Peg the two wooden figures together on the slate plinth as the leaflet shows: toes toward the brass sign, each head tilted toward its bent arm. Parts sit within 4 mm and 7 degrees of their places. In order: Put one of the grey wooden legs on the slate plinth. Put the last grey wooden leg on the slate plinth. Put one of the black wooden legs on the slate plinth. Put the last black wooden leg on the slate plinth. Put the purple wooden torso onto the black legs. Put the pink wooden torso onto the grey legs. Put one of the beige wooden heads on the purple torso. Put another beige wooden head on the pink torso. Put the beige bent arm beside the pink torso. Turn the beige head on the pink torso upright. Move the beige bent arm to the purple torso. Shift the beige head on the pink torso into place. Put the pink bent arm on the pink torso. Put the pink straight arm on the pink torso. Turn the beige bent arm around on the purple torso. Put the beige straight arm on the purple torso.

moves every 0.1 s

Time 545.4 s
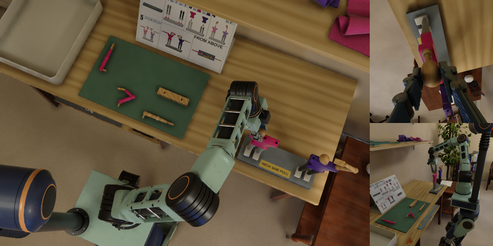C574 R569788325536592484541500591030e507693263

R499499501499499497500
R499498501499499498500
R500498500
R500496500
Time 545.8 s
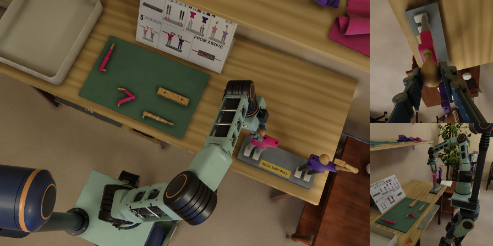C574 R568788325539591483540500592030e506692264

R500494500
R500493500
R500492500
R500491500
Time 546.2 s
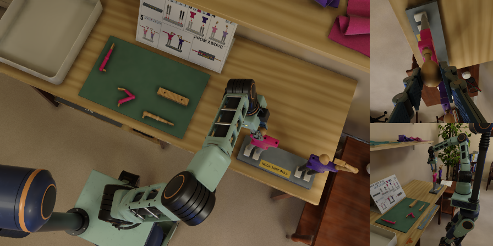C574 R568785325539591483540500592030e504691264

R500491500
R500494500
hold
hold
